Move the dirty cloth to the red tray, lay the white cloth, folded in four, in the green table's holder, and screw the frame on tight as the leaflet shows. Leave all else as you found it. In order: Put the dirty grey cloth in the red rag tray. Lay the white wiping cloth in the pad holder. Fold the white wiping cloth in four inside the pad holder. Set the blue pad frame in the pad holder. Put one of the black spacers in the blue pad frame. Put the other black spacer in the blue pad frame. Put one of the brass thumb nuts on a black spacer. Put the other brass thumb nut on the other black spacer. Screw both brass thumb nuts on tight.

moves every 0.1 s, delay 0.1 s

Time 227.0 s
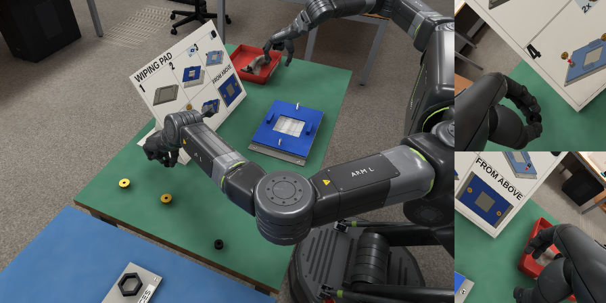C545 R545647512500600500409500542050t515514624i524579625m507579625r490541566l478539559e641602535 L459664408500600500577500437013t515468624i524442626m506437625r490459557l478458551e524611329

L550490534500498500500t502490497
L552496537
L553498537500499500500
L553499537500499499500e495499523
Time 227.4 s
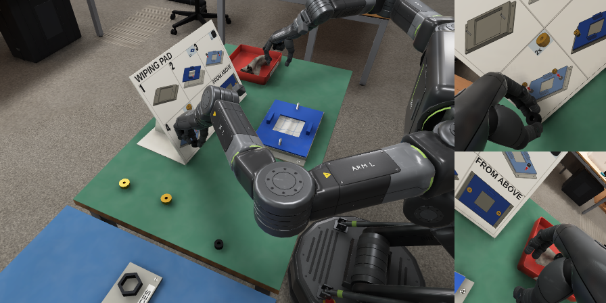C545 R545647513500600500409500542050t515514624i524579625m507579625r490541566l478539559e640602535 L480660423499600500579501438014t516468624i523442626m506438625r490457556l478458551e523608331

L553498536500499499500e495498527
L553498536500499500500e495500533
L553499536500499500500e496502537
L553499537500499499500e497502542
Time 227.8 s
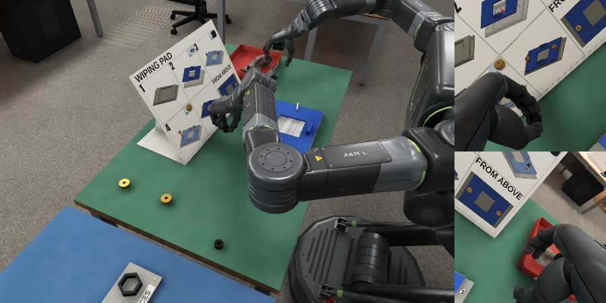C545 R546647513500600500409500542050t515514624i524579625m507579625r490541566l478539559e640602535 L502660439499600500580500439014t516468624i523442626m506438625r490457556l478458551e521608342

L553498537500499499500e500502546
L552499535500499500500t500490497e503502548
L553498536500499500500t500492498i499505498m500504499e507501551
L553499536500499500500t500490497i499506498e511502554
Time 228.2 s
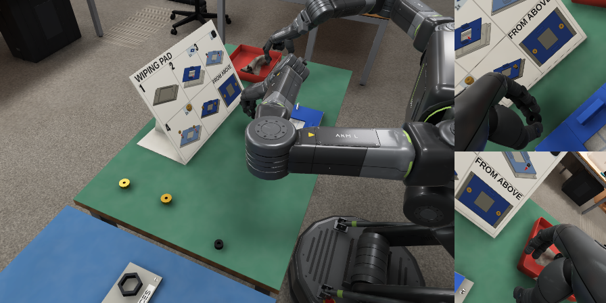C545 R545647513500600500409500542050t515514624i524579625m507579625r490541566l478539559e640602535 L525660455500600500581500441014t516468624i523442626m506438625r490457556l478458551e521608361

L552498536500499500500e515502554
L552499535500499500500e519503554
L550498534500499500500e523502552
L547498531500499500500m500505498e526502548
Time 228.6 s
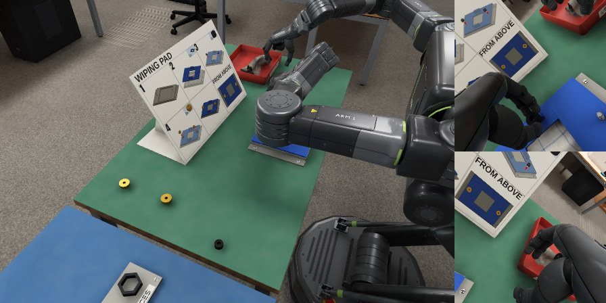C545 R546647513500600500409500542050t515514624i524579625m507579625r490541566l478539559e640602535 L547660471500600500582500442014t515468624i524442626m506437625r490457556l478458551e527609385

L539498526501499500500e524501538
L528499518501499500500
L516499510
L506498503
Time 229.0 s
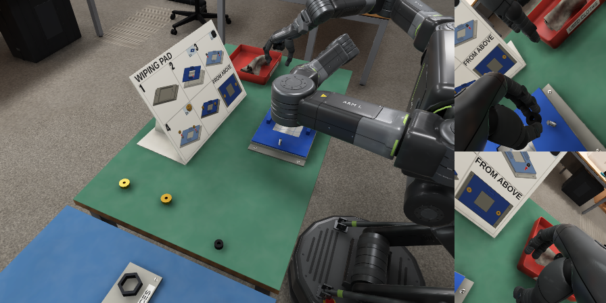C545 R546647513500600500409500542050t515514624i524579625m507579625r490541566l478539559e640602535 L562660481500600500583500444013t515468624i524442626m506438625r490457556l478458551e537610401

hold
hold
hold
L501507499
L501515499
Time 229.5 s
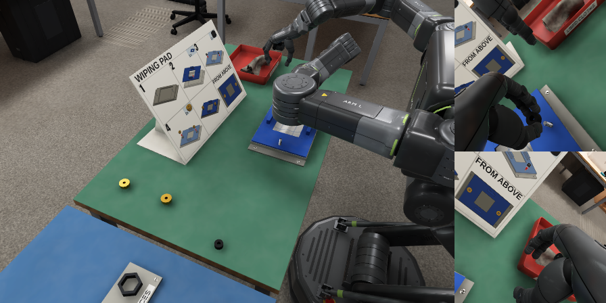C545 R545647513500600500409500542050t515514624i524579625m507579625r490541566l478539559e640602535 L563659482500600500583500443013t515468624i524442626m506438625r490457556l478458551e538610403

L501516498
L500511498e502513500
L500509499e502515500
L500508499e503514500
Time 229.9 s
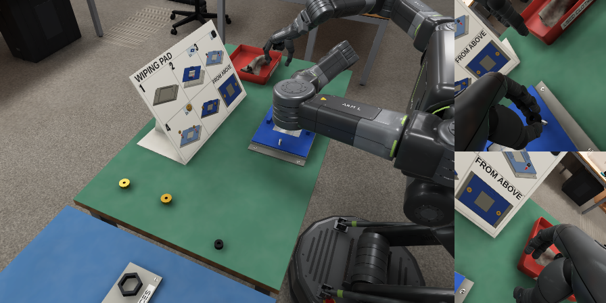C545 R546647513500600500409500542050t515514624i524579625m507579625r490541566l478539559e640602535 L563666482500600500582500443013t515468624i524442626m506438625r490457556l478458551e538614402

L501508499
L501509498
L501511498
L500511499e503513499
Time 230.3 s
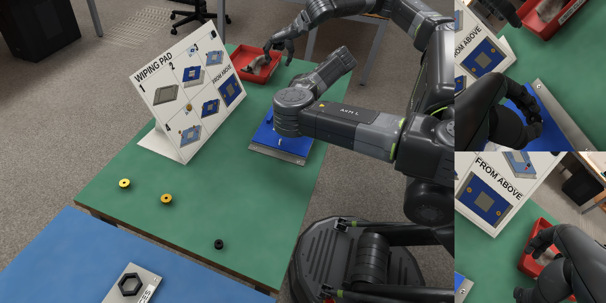C545 R546647513500600500409500542050t515514624i524579625m507579625r490541566l478539559e640602535 L563670482500600500582500443013t515468624i524442626m506438625r490457556l478458551e539619402

L500506499e503511500
hold
hold
hold
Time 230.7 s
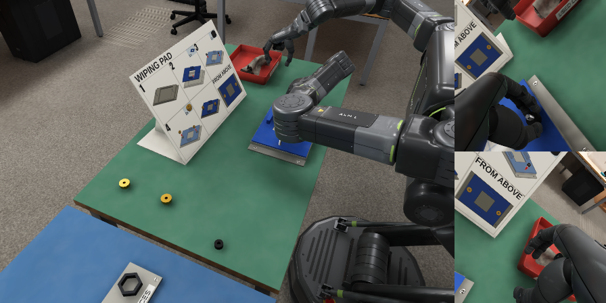C545 R546647513500600500409500542050t515514624i524579625m507579625r490541566l478539559e640602535 L563673482500600500582500443013t515468624i524442626m506438625r490457556l478458551e539623401

hold
hold
L500499498
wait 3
Lt500495499i500503499m500503499
Lt500501500i500501500m500501500
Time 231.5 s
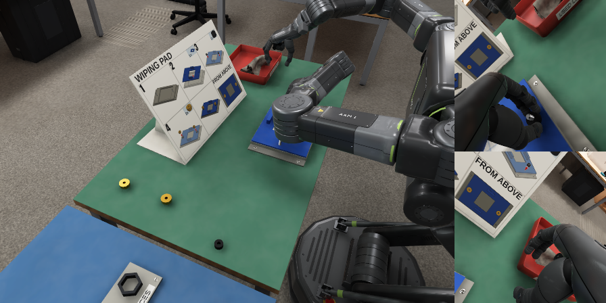C545 R546647513500600500409500542050t515514624i524579625m507579625r490541566l478539559e640602535 L563673482500600500582500443013t515468624i524442626m506438625r490457556l478458551e539623401

Li500499500m500499500
Lt500501500i499498500m500498500
Lt500502500i500497500m500497500
Lt500503500i500497500m500497500
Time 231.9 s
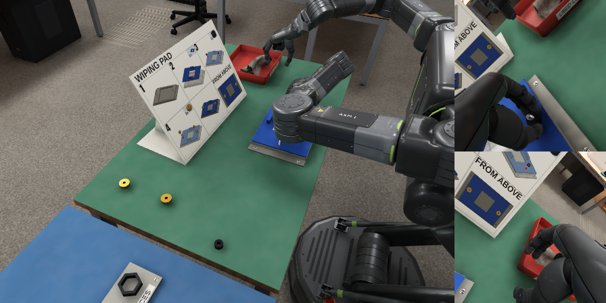C545 R546647513500600500409500542050t515514624i524579625m507579625r490541566l478539559e640602535 L563673482500600500582500443017t515470624i524440626m506436625r490457556l478458551e539623401

Lt500508500i500489500m500492500r500502503l500501503
Lt500512500i500485500m500487500r500503504
Lt500514500i500484500m500486500r500502506l501502506
Lt500509500m500492500
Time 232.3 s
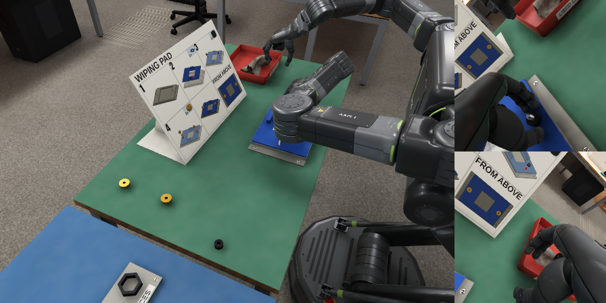C545 R546647513500600500409500542050t515514624i524579625m507579625r490541566l478539559e640602535 L563673482500600500582500443034t515477625i524430626m506428625r490459559l478459553e539623401

Lt500505500l500500503
Lr500500502l500500502
Lr500500502l500500502
Lr500500502
L500498499r500500502
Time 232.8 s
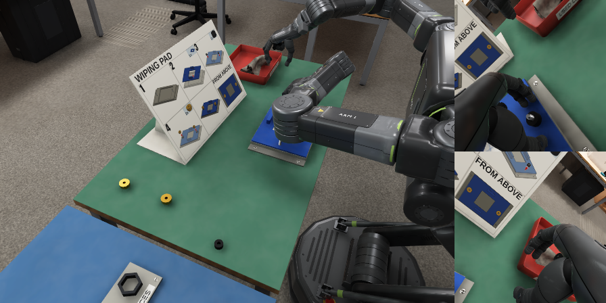C545 R546647513500600500409500542050t515514624i524579625m507579625r490541566l478539559e640602535 L563673482500600500582500443052t515487625i524420626m506420625r490460564l478461559e539623401

hold
L500492498
L499482496
L494476485
L485478470
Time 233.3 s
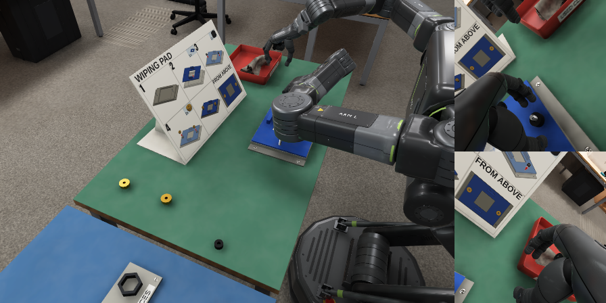C545 R546647513500600500409500542050t515514624i524579625m507579625r490541566l478539559e640602535 L563670481500600500582500443052t515487625i524420626m506420625r490460566l478460559e539621401

L478485456500501500500e474492461
L473492447e472494450
L471497443e475497443
L471500442499501500500e479499438
